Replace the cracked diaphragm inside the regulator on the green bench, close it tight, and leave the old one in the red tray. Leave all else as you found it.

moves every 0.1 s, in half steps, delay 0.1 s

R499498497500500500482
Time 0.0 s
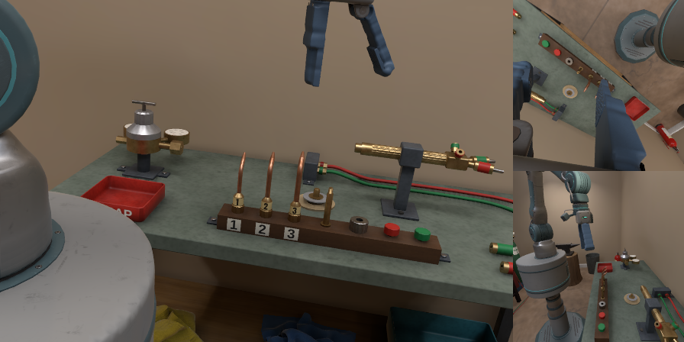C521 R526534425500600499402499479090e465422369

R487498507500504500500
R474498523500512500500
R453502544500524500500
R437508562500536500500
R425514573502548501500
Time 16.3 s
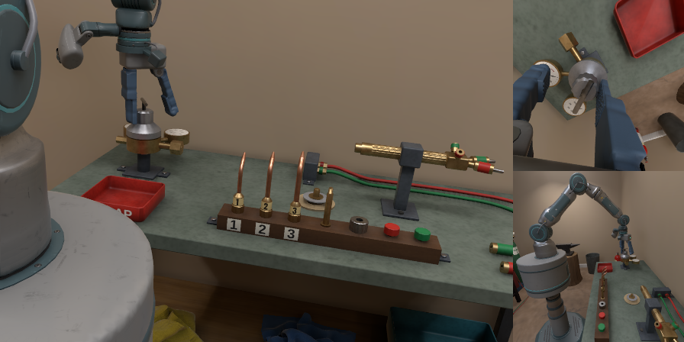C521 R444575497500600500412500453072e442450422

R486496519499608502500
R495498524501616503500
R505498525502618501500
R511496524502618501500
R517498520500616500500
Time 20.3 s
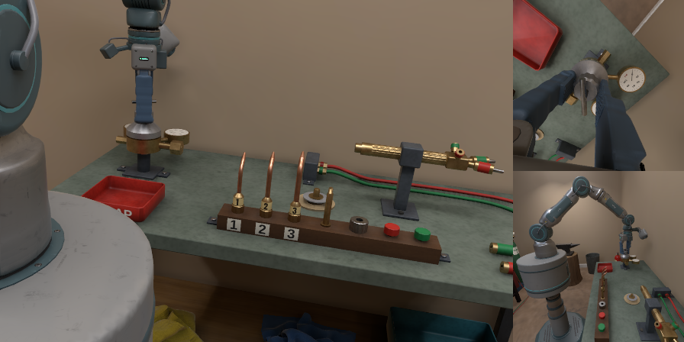C521 R447575504500600500459500591037e444454425

R486496483500382500500
R489496480500382500500
R492496479500380500500
R496496478500380500500
R501496477501382498500
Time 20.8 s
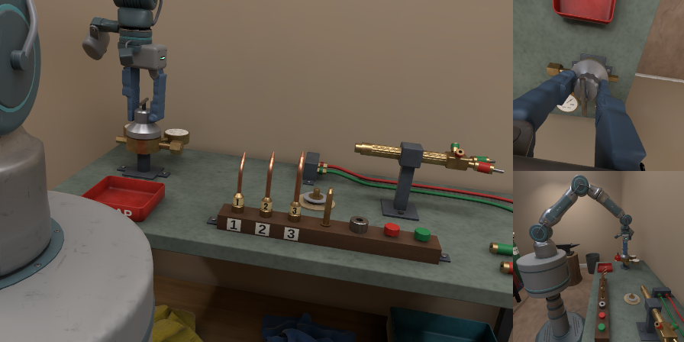C521 R444575500500600500402500520037e443452424

R505496478501382498500
R508496480501380498500
R512496483499380497500
R515496486499380497500
R518496489501382496500
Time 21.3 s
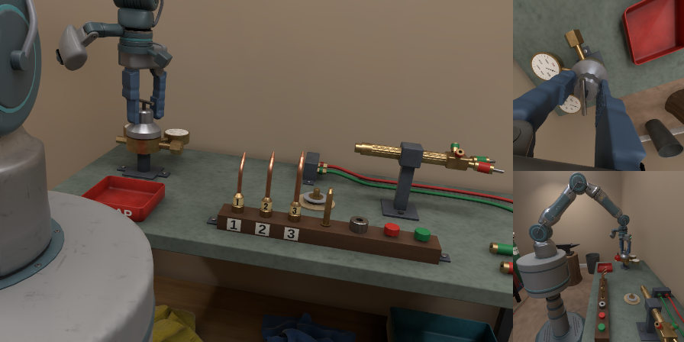C521 R445575496499600500434500425037e443449421

R519496493501382496500
R520496498501380496500
R518496502501380496500
R517496505503382497500
R514496509503384497500
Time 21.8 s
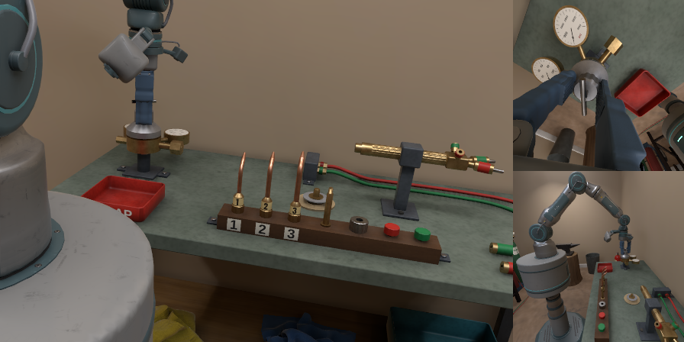C521 R450574495499600499541500409037e446449421

R512496510503388497500
R507496511503408497500
R504496508505432497500
R501496503503464499500
R500496500503486499500
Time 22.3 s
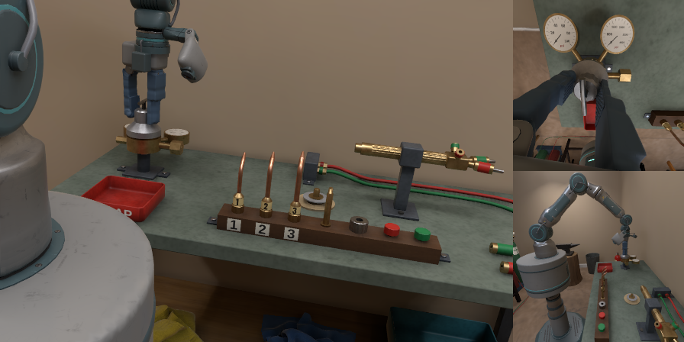C521 R453574498500600500594500466037e447451422

hold
hold
R499496497502500501535
hold
hold
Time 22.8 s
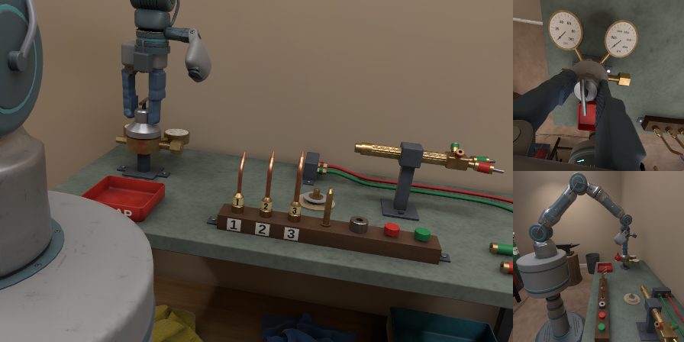C521 R453574498500600500595500468041e447450422

hold
hold
hold
R499498497500506500500
R503498490500526500500
R503498484500554500500
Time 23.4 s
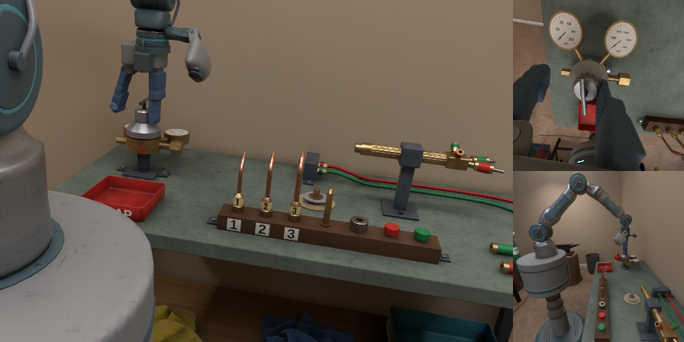C521 R453574498500600500594500465072e447450422

R499496477500586500500
R489496474500610500500
R478496476500624500500
R472498483499628502500
R469498492499626502500
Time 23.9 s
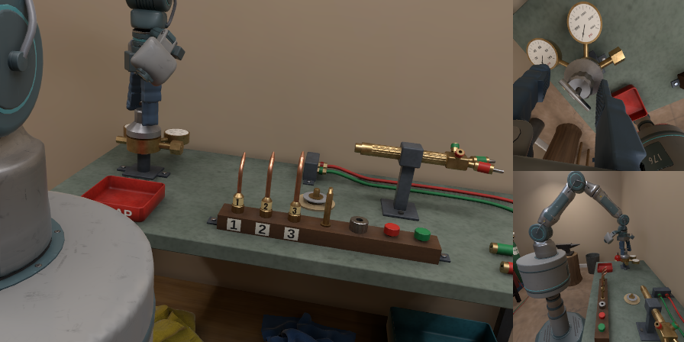C521 R451574493501600501535500406072e445447419

R469498499499626502500
R469496507499626502500
R471496512501626503500
R476496518501626503500
R481498521501628503500
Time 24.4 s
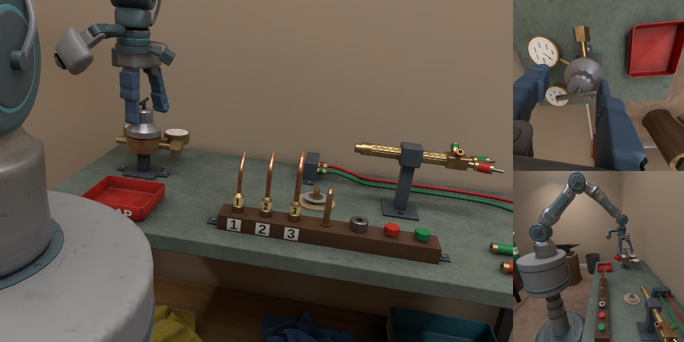C521 R444574494500600500440500420072e443448420

R486498525499628502500
R492498527500626500500
R500496527502626501500
R506498527502626501500
R515496526502626501500
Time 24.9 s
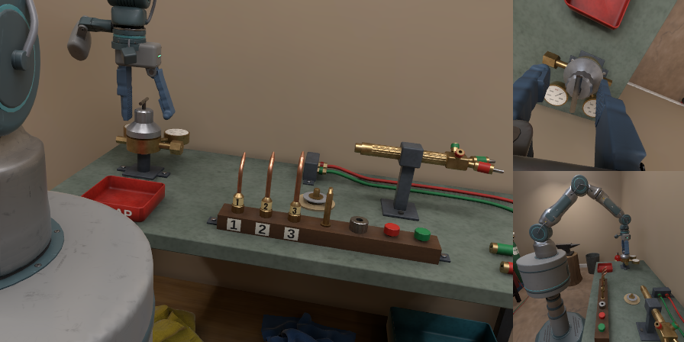C521 R441574501500600499402501518072e441452424

R519498520502626501500
R524498516502626501500
R526496510502626501500
R530496505500626500500
R530496497500626500500
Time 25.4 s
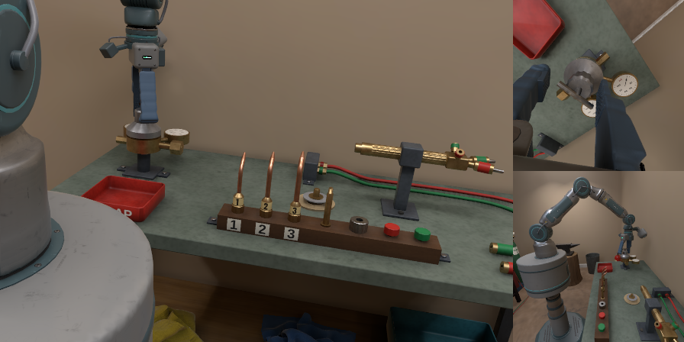C521 R447574506500600500472500596072e444455427

R528498490500626500500
R526498483500626500500
R517498478500626500500
R510496474500620500500
R499496475501600498500
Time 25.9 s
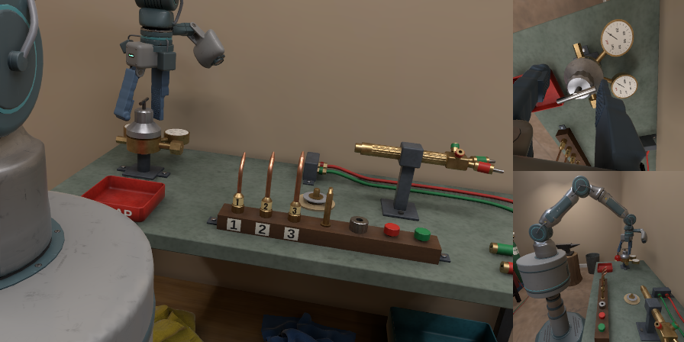C521 R453574504499600500574500568072e447454426

R496496480500572500500
R493498489500540500500
R497498495
hold
hold
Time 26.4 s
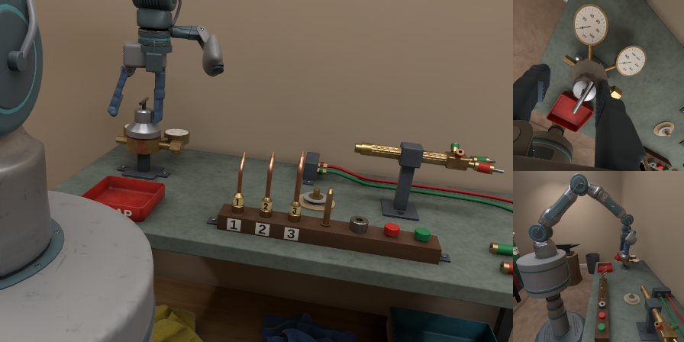C521 R453574500500600500598500519072e447452423

R499496497500498500460
R499496497500500500460
R499498497500500500460
R499498497
R499498497500500500460
R501496498501500498463
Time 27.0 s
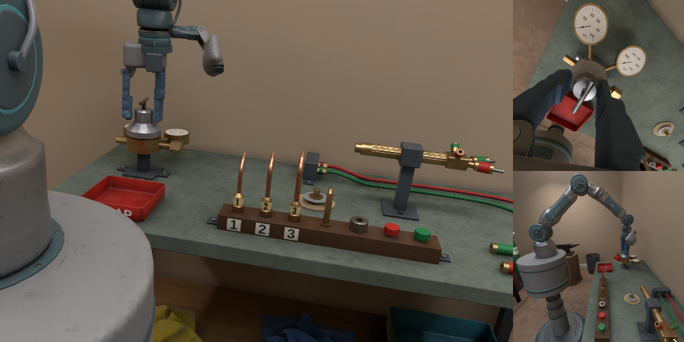C521 R453574500500600500598500519037e447452424

hold
hold
R500494500500486500500
R497492503500464500500
R494490506501434498500
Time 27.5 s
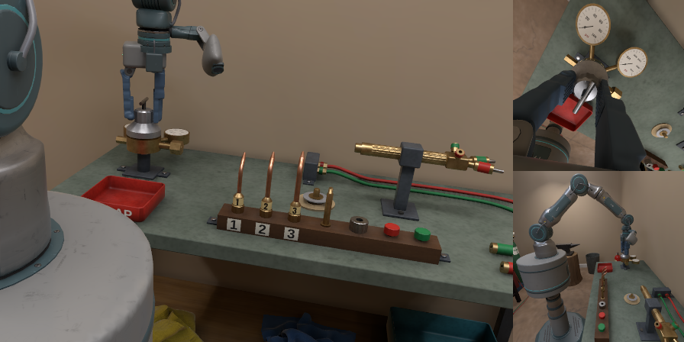C521 R453574500500600500597500525037e447452424

R491490510501406498500
R486490510501388498500
R484490510501380498500
R481490507501378498500
R480490502502380501500
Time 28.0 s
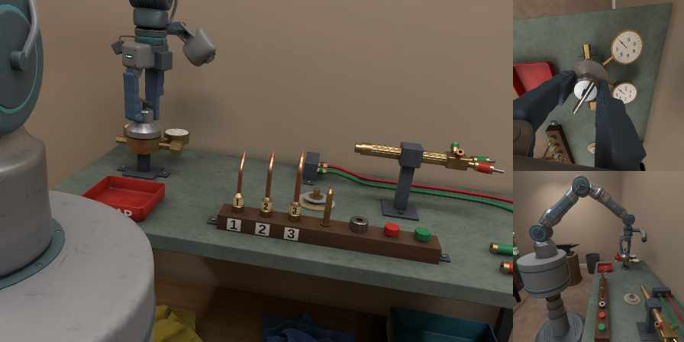C521 R450574504500600499542500591037e446454425

R480490498502380501500
R479490493502380501500
R480490490500378500500
R483490486500380500500
R486490483500380500500
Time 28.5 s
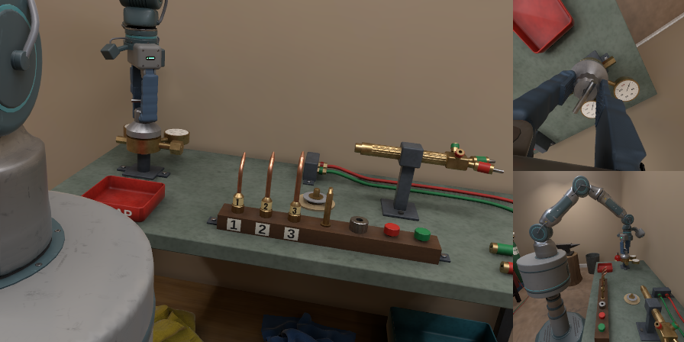C521 R446574503500600500441500581037e444453425

R489488480500380500500
R492488479500380500500
R496488478500380500500
R501488477501380498500
R505488478501380498500
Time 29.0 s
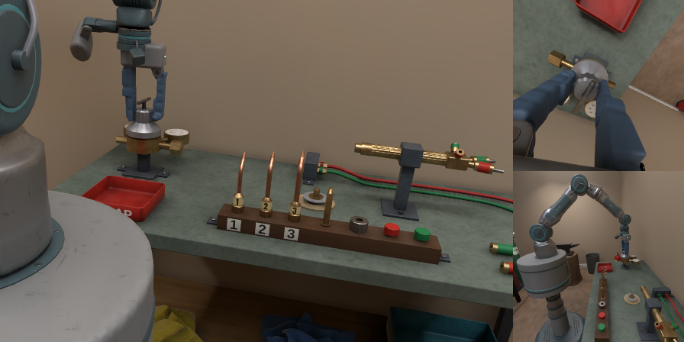C521 R444574498500600500402500479037e443450422

R508488480501380498500
R512488483501380498500
R515488486501380498500
R518488489501380496500
R519488493501380496500
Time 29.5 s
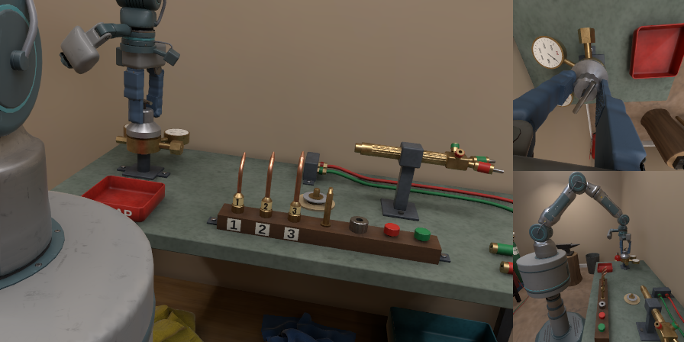C521 R447574495499600500470499404037e444448420

R520488498501382496500
R516488501501396496500
R512488502503418497500
R506496500501448498500
R503498499501476498500
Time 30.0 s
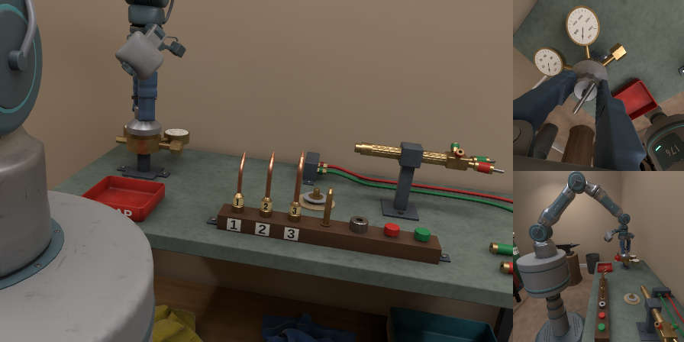C521 R451573495500600500546500411037e446448420

hold
hold
R497476495
R499456496
R505442497
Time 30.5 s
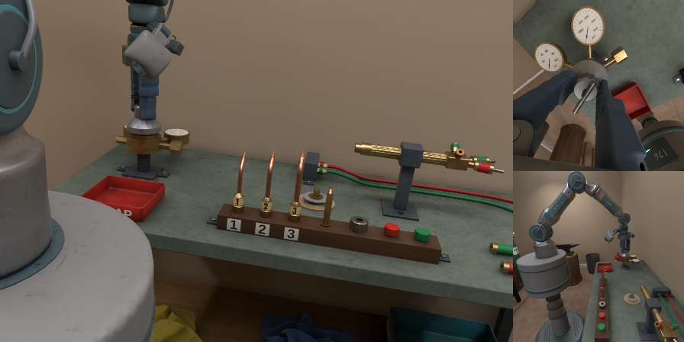C521 R451569495501600500551500414037e446446418

R518446497500498500500
R551462499500494500500
R584480499500490500500
R607506498500486500500
R612526497500482500500
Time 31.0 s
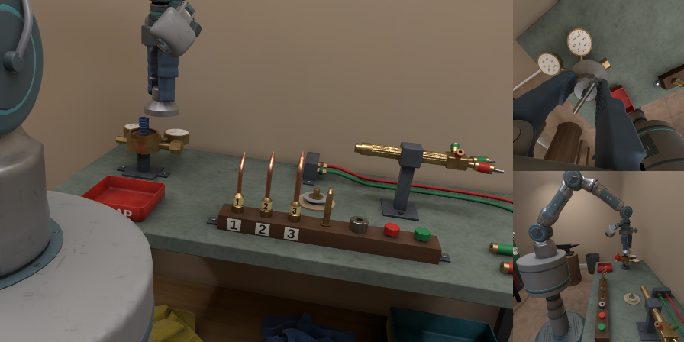C521 R463562495500600500555500417037e450444416

R603550498501480498500
R591568497501480498500
R572586497501480498500
R555596498503482499500
R532596497503486499500
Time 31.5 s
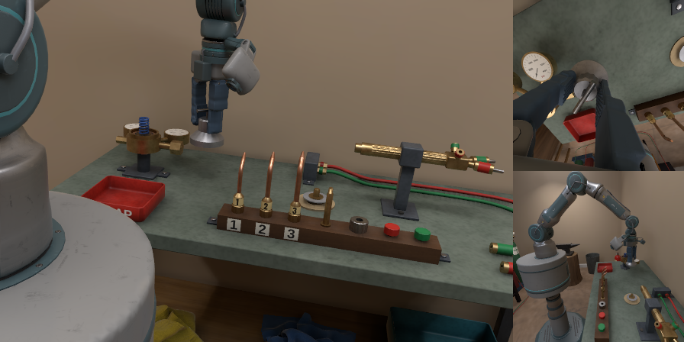C521 R488582495500600499570500428037e465457424

R515586498503490499500
R504562499501494498500
R499538497
R497514497
hold
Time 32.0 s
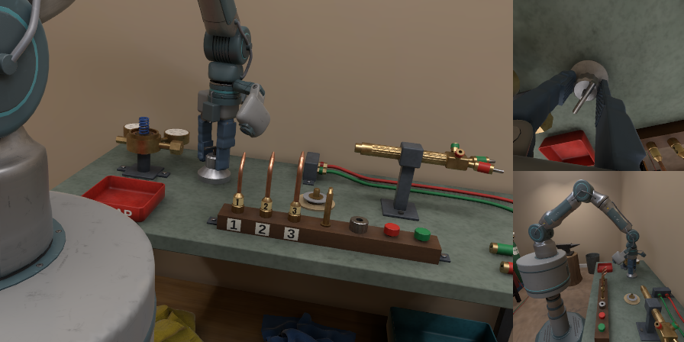C521 R490596495500600500573499432037e468465429

R499496497
hold
hold
R499498497502500501535
hold
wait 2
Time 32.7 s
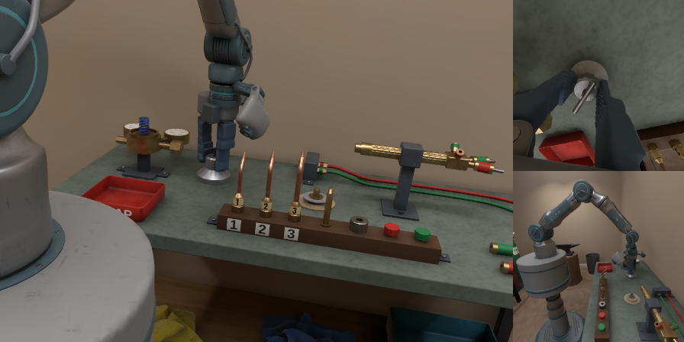C521 R490597495500600500573500432037e468465429

hold
hold
hold
hold
hold
hold
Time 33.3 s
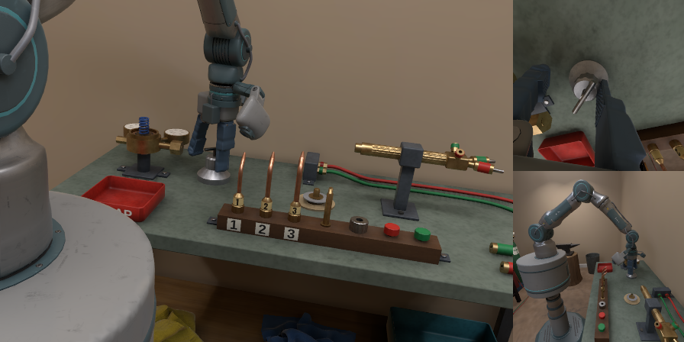C521 R490597495500600500573500432072e468465429

R501486496
R507466492
R507442490501500498500
R502426492
R484420497509500492500
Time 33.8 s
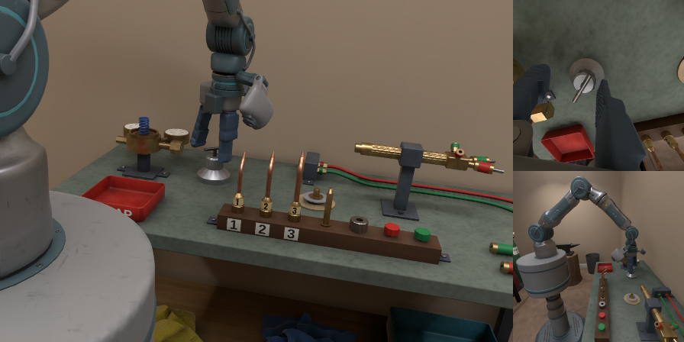C521 R491587494501600501573500432072e467459425

R461424498519500481500
R440436496527500473500
R434450496531500468500
R438462497533500468500
R444470499530500472500
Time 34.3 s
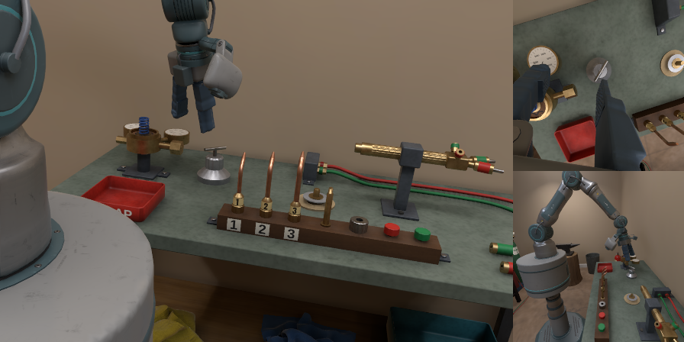C521 R478573494522595523573499432072e453443414

R448476499526500477500
R453478498524500478500
R448478499526500477500
R438476497529500473500
R431474500532500472500
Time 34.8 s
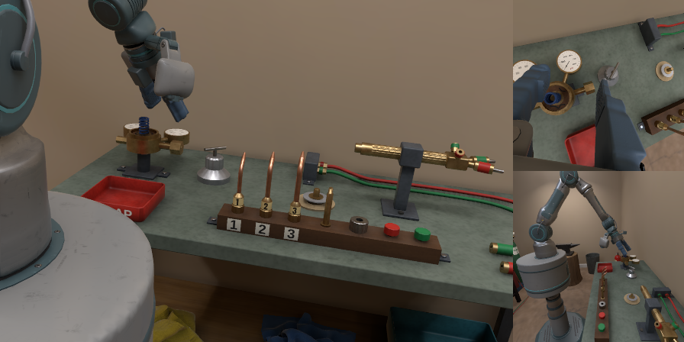C521 R465568494541581543573499432072e440438409

R433474500528500477500
R442478499520500483500
R463486497511500491500
hold
hold
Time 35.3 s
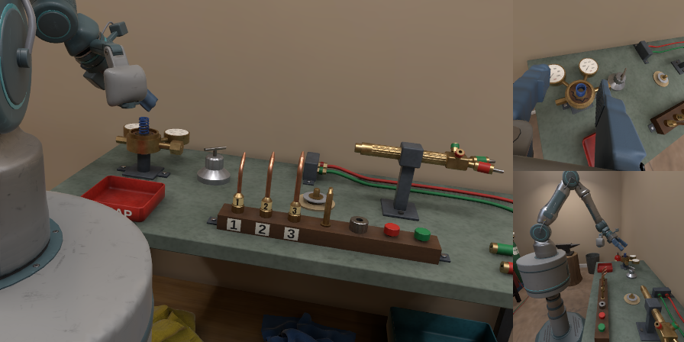C521 R453564494550567554573500432072e430439409

hold
hold
hold
R503508518500500500461
R506520533
R506542533
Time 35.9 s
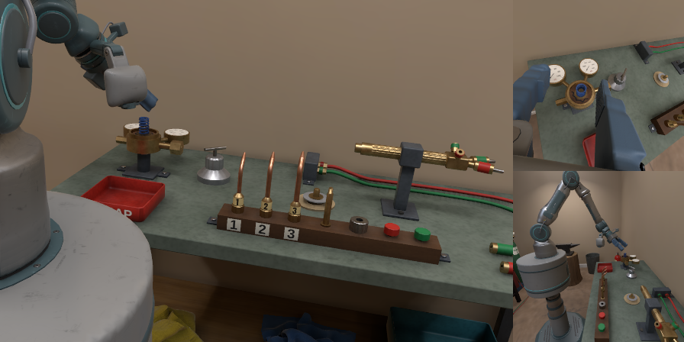C521 R454565496550568554573500432068e430441412

R504552520
R500548508
R495532503
R496514501
hold
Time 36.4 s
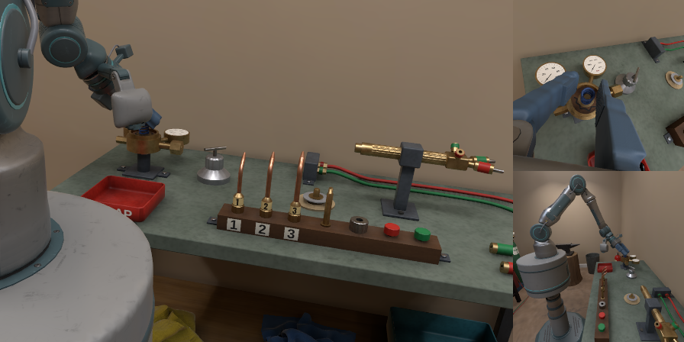C521 R454576500550568554573500432033e429448419

hold
hold
R499498497500500500482
hold
hold
hold
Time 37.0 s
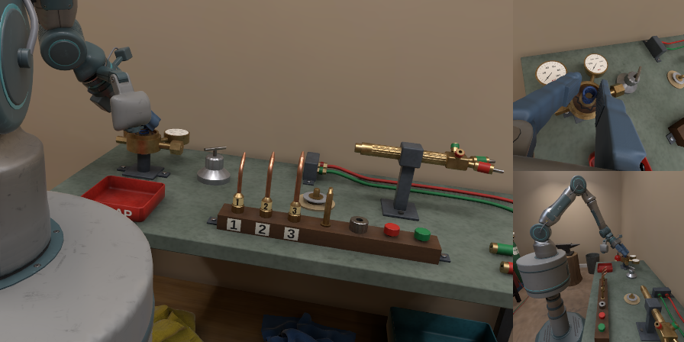C521 R453576500550568554573500432021e429449420

hold
R501496498500500500493
R501496498500500500504
hold
hold
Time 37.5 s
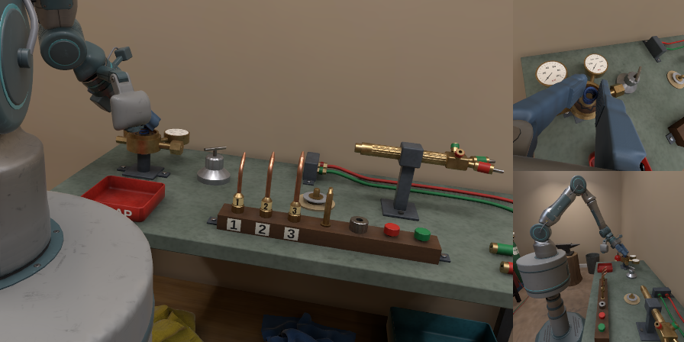C521 R454576501550568554573500432020e429449420

hold
hold
R501478496
R499458496
R493450489
R481462481
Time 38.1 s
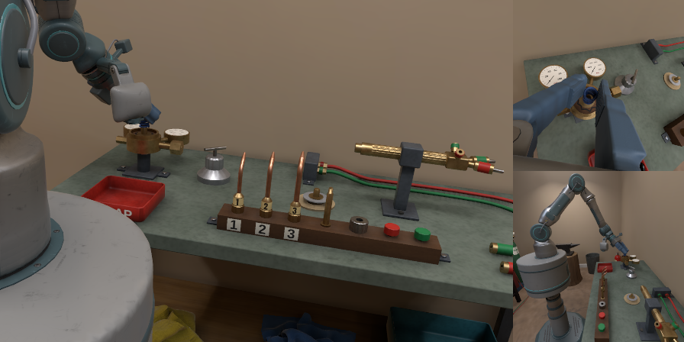C521 R453571500550568554573500432020e429446417

R461490469
R445520456
R436548449
R436568449
R445584454
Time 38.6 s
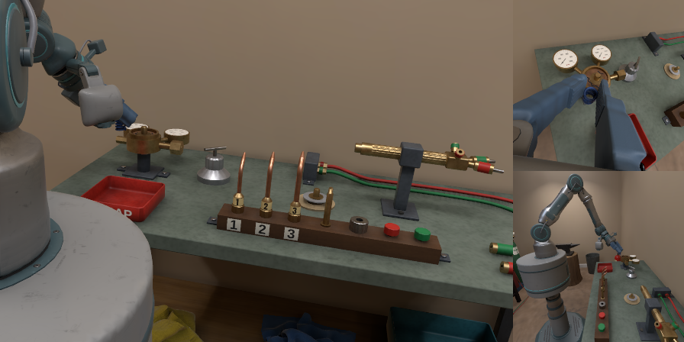C521 R440576490550567554573500432020e420447415

R456590461
R470586474
R484574485
R494554492
R499532496
